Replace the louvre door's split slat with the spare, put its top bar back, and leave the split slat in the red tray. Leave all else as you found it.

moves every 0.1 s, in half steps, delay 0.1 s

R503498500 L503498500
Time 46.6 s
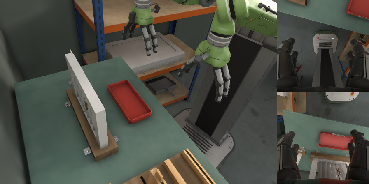C544 R506603426500600500567500426126t518426647i518574647m482574647r482426647e569562465 L557603369500600500433500574126t518574647i518426647m482426647r482574647e629556391

B504499496
B514497485
B528495471
B539492459
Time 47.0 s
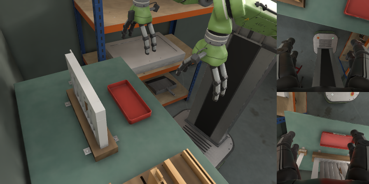C544 R504603428499600500565500424126t518426647i518574647m482574647r482426647e567562465 L553602369499600500435500576126t518574647i518426647m482426647r482574647e626556389

B545491453
B545490453
B540492459
B529494469
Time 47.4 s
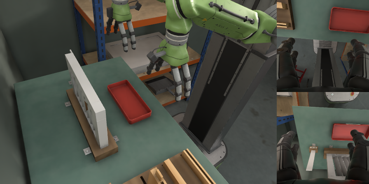C544 R484604434501600500554500416126t518426647i518574647m482574647r482426647e555562462 L525604368500600501446500584126t518574647i518426647m482426647r482574647e603556380

R514494509 L514494509 B515497483
hold
hold
hold
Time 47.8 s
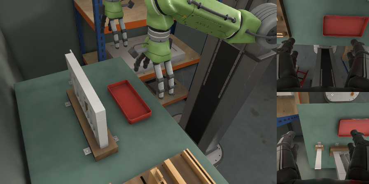C544 R479603438500600500551500414126t518426647i518574647m482574647r482426647e550562462 L517603371500600500449500586126t518574647i518426647m482426647r482574647e594556377

hold
hold
hold
hold
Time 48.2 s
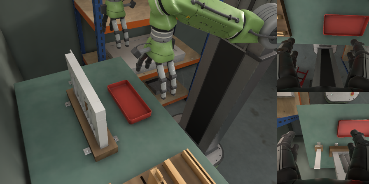C544 R480603437500600500551500414126t518426647i518574647m482574647r482426647e549562462 L518603370500600500449500586126t518574647i518426647m482426647r482574647e593556377

hold
hold
R494486495499512496500t500503500i500497500m500497500r500503500 L487484500500484500500t500497500i500504500m500504500r500496500
R476478485499524488500t500509500i500491500m500491500r500509500e459460486 L464474495500470500500t500491500i500509500m500509500r500491500
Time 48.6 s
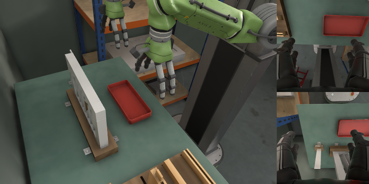C544 R480603437501600500550500413126t518426647i518574647m482574647r482426647e549562462 L518603371500600500448500586126t518574647i518426647m482426647r482574647e593556377

R468476481498530487500t500512500i500488500m500488500r500512500e451448485 L450470493500464500500t500488500i500512500m500512500r500488500
R467478483498532487500t500510500i500489500m500489500r500511500 L449474496500462500500t500489500i500511500m500511500r500489500
R470480483498532487500t500508500i500489500m500489500r500511500 L452476496500462500500t500492500i500511500m500511500r500489500
R474480485498532487500t500506500i500489500m500489500r500511500 L455478497500462500500t500494500i500511500m500511500r500489500
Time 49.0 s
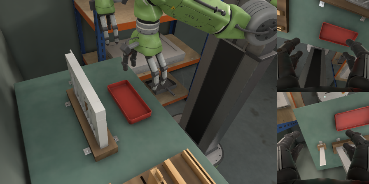C544 R473598433510599498529495404106t518439647i518561647m482561647r482439647e540553459 L507597369501600500427500568105t518561647i518439647m482439647r482561647e583554376

R476484485498532487500t500505500i500489500m500489500r500511500 L458482497500460503500t500495500i500511500m500511500r500489500
R475486484499532488500t500506500i500489500m500489500r500511500 L458484497500462503500t500495500i500511500m500511500r500489500
R472490483499532488500t500507500i500489500m500489500r500511500 L456490495498462501500t500493500i500511500m500511500r500489500
R472494483498532487500t500508500i500489500m500489500r500511500 L455494494500462500500t500492500i500511500m500511500r500489500
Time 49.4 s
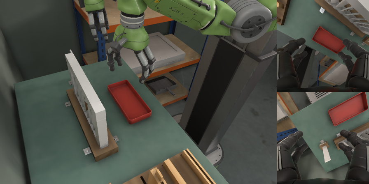C544 R467595430519598493505492400085t518446647i518548647m482548647r482452647e530546456 L497594369500600500411500545086t518554647i518452647m482452647r482548647e572552375

R472498483498532487500t500508500i500489500m500489500r500511500 L454496495501462502500t500491500i500512500m500512500r500488500
R472498483498532487500t500509500i500488500m500488500r500512500 L454496495500462503500t500491500i500512500m500512500r500488500
R474498485498532487500t500509500i500488500m500488500r500512500 L456498495500462503500t500491500i500512500m500512500r500488500
R474496485499532488500t500508500i500488500m500488500r500512500 L458498497500462503500t500492500i500505500m500505500r500495500
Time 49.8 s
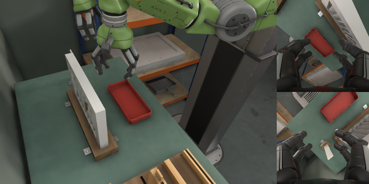C544 R461595426527595486480492402062t518457647i518535647m482535647r482465647e520541454 L487593367500600500402500518061t518543647i518466647m482466647r482534647e562551374

R475498484499532488500t500511500i500487500m500487500r500513500 L458496497498462501500t500489500i500505500m500505500r500495500
R475498484497532490500t500512500i500488500m500488500r500512500 L456496495500462500500t500488500
R474498485496532488500t500512499i500494499m500494499r500506499 L454498495501462502500t500494498i500513497m500513497r500487497
R472498483498532487500t500513499i500495499m500495499r500505499 L455498494500462503500t500498500i500501500m500501500r500499500
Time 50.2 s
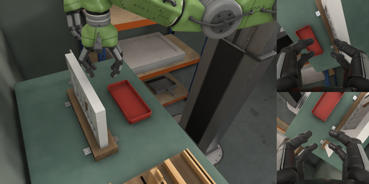C544 R455595422532592478457493410035t518470647i518521647m482521647r482479647e512537453 L477593367501600500401501489043t518530647i518472647m482472647r482528647e552549373

R474498482498532487500t500504499i500497499m500497499r500503499e463498498 L456498495500462503500t500496499i500504499m500504499r500496499e476492498
R475498484499532488500t500506498i500487496m500487496r500513496 L456498495500462503500t500498501i500495501m500495501r500505501
R478498484499530488500t500501500i500499500m500499500r500501500 L459498496500462500500
R479496486497526490500t500503501 L462494496500468503500
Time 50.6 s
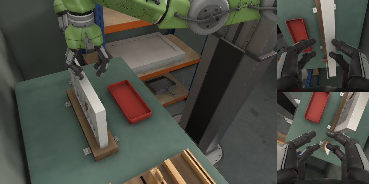C544 R449595418535588469436498423018t518478645i518513645m482513645r482487645e504535453 L466593366500600500408500461036t518527646i518475646m482475646r482525646e543546372

R490500493498516494500 L480498497500480503500
R499498498t500504501 L496498498
Rt500507498i500490497m500490497r500510497
R506496498t500515494i500478491m500478491r500522491
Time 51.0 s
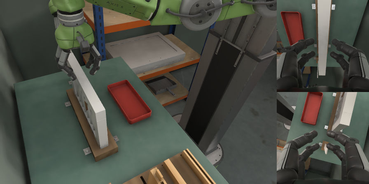C544 R446595417536587465429500429019t518482647i518517646m482517646r482483646e500534453 L462593365500600500413500450039t518528647i518473646m482473646r482527647e538543372

Rt500501500i500502501m500502501r500498501e499516498 Le497496500
Rt500496502 L503498500
L501510502
L501530502
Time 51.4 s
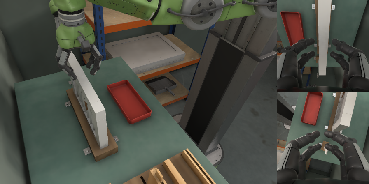C544 R446595417535587465429500429012t518485646i518514646m482514646r482486646e500536453 L462593365499600500413499450039t518528647i518473646m482473646r482527647e539543372

Ri500502500 L503542500
L504540499500500500500
L504530499
L504514499
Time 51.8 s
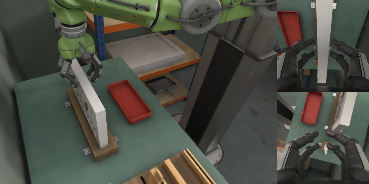C544 R446595417535587465429500429018t518483647i518517646m482517647r482483647e500536453 L462602365500600500413500450039t518528647i518473646m482473646r482527647e539546372

hold
hold
Lt500494500i500505500m500505500r500495500
hold
Lt500494500r500495500
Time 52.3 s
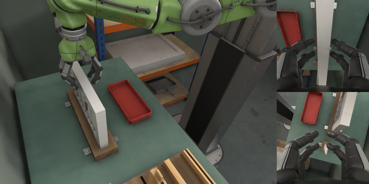C544 R446595417535587465429500429018t518483647i518517646m482517647r482483647e500536453 L462603365500600500413500450038t518527647i518473647m482473647r482527647e539547372

Lt500495500i500505500m500505500r500495500
Lt500496499i500504499m500504499r500496499
Lt500489496i500514495m500514495r500486495
Lt500483492i500523490m500523490r500477490
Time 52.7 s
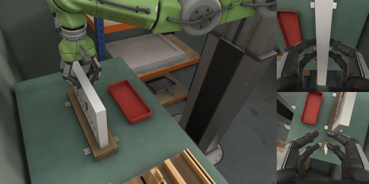C544 R446595417535587465429500429018t518483647i518517646m482517647r482483647e500536453 L462603365500600500413500450026t518521647i518479647m482479647r482521647e539547372

Lt500485494i500521492m500521492r500480492
L503490500t500487495i500519493m500519493r500482493
L503480500t500488495m500518493r500483494
L504472499i500518493
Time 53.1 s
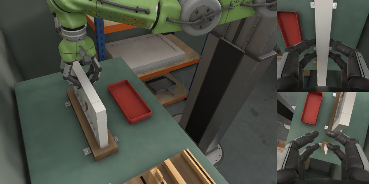C544 R446595417535587465429500429018t518483647i518517646m482517647r482483647e500536453 L462603365500600500413500450022t518519646i518480646m482480645r482519645e539547372

L504470499r500484494
L504464499
L504458499
L502464499
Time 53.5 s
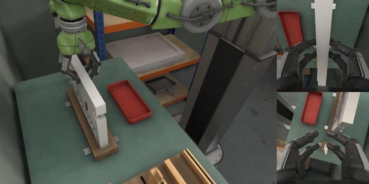C544 R446595417535587465429500429018t518483647i518517646m482517647r482483647e500536453 L462597365500600500413500450023t518519646i518480645m482480645r482519645e539545372

L502480499r500483493
hold
L504498499
hold
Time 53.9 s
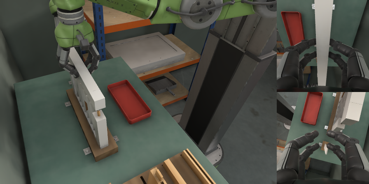C544 R446595417535587465429500429018t518483647i518517646m482517647r482483647e500536453 L462592365500600500413500450022t518519646i518480645m482480645r482519645e538543372

R509498486 L512498486
R518500461 L525496461
R528500434500502500500 L540496437
R533500415 L551496419
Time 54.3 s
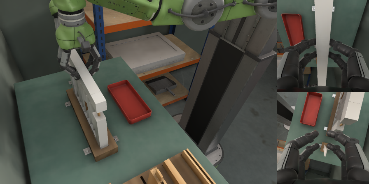C544 R447595413535587465429500429018t518483647i518517646m482517647r482483647e501536452 L464592362500600500413500450022t518519646i518480645m482480645r482519645e540544371

R536500405 L557498409
R538500404 L554498409
R537502407497500500500 L552498410
R536502408 L552498410
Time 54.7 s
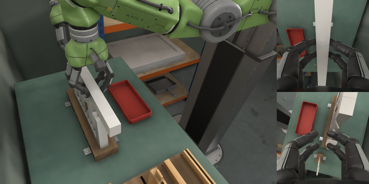C544 R454596394535587465429500430018t518483647i518517646m482517647r482483647e505537444 L474592344499600500413499450022t518519646i518480645m482480645r482519645e548547363

R534502409 L554498412
R536500408 L554496412
R536500408 L554496412499500498500
R536500408 L554498412
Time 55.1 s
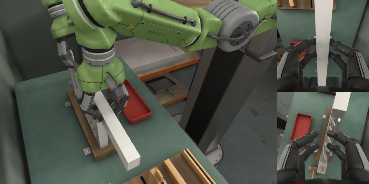C544 R461597374536586464429500430018t518483647i518517646m482517647r482483647e506537436 L485592324499600500413500451022t518519646i518480645m482480645r482519645e554548356

R531500421 L548498424
R522500446497500500500 L533498447
R511498472 L519496473
R504498492
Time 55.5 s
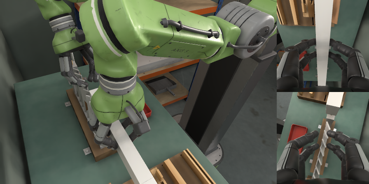C544 R468597357536586464429500429018t518483647i518517646m482517647r482483647e506536427 L495592308500600500413500450022t518519646i518480645m482480645r482519645e558547349

L502496503
R502498506 L501496504
hold
hold
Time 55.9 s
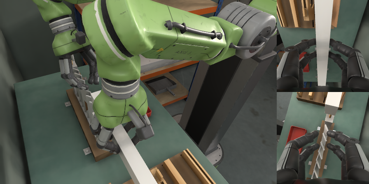C544 R468597356536586463429500429018t518483647i518517646m482517647r482483647e506536427 L495592307500600500413500451022t518519646i518480645m482480645r482519645e559547349

hold
R502498503 L504496502
hold
hold
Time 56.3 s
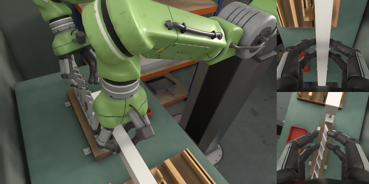C544 R468597356536586463429500429018t518483647i518517646m482517647r482483647e506536427 L496592307500600500413500450022t518519646i518480645m482480645r482519645e559547349

hold
R502518506
R502538506 L501496502
R502542506500502500500
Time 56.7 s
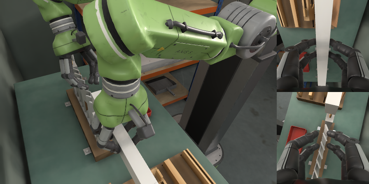C544 R468598356536586463429500429018t518483647i518517646m482517647r482483647e506537427 L496592307500600500413500450022t518519646i518480645m482480645r482519645e559547349

R501530504
R502516503
R502504503500500500500
hold
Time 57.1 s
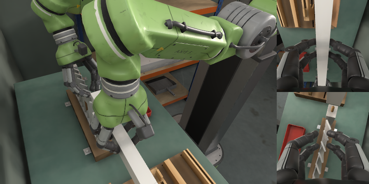C544 R468606356536586463429500430018t518483647i518517646m482517647r482483647e506540427 L495592307500600500413500450022t518519646i518480645m482480645r482519645e559547349

Rt500503500i500498500m500497500r500503500
Rt500505500i500496500m500495500r500505500
Rt500505500i500496500m500494500r500506500
Rt500505500i500495500m500494500r500506500
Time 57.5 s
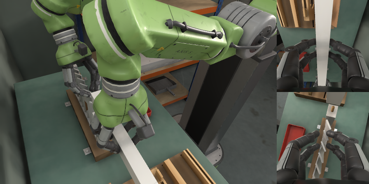C544 R468606357536586463429500430012t518487647i518515646m482514647r482486647e506540427 L496592307500600500413500450022t518519646i518480645m482480645r482519645e559547349

Rt500505500i500495500m500494500r500506500
Rt500505500i500495500m500494500r500506500
Rt500505500i500495500m500499499r500501499
Rt500504500i500495500m500499499
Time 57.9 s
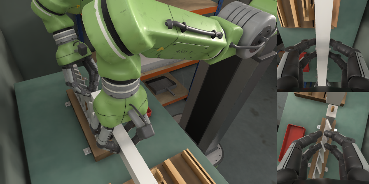C544 R468605356536586463429500430001t518493647i518510647m482510648r482490648e506540427 L496592307500600500413500450022t518519646i518480645m482480645r482519645e559547349

R502496503i500495500
R501482502t500503499i500496498m500492498r500508498
R501466502t500503498i500496497m500492497r500509498
R504460502
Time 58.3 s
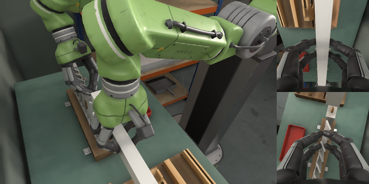C544 R468603356536586463429500430000t518494647i518507647m482510647r482490647e506539427 L496592307500600500413500450022t518519646i518480645m482480645r482519645e559547349

R504462502
R502476503r500507497 Li500519493m500519493
hold
hold
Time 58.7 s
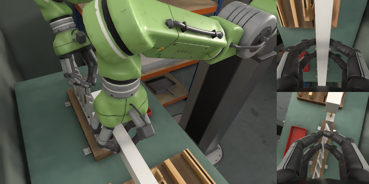C544 R468597357536586463429500430000t518495646i518508646m482509647r482491647e507536427 L496592307500600500413500450022t518519646i518480645m482480645r482519645e559547349

R501498502
hold
hold
hold
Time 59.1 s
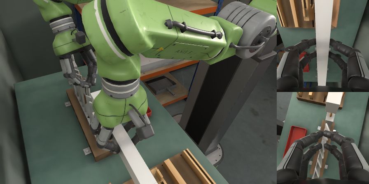C544 R468597356536586463429500430000t518495646i518508646m482509647r482491647e506536427 L496592307500600500413500450022t518519646i518480645m482480645r482519645e559547349

R508498501
R530498497
R558498494
R575500493501500502500
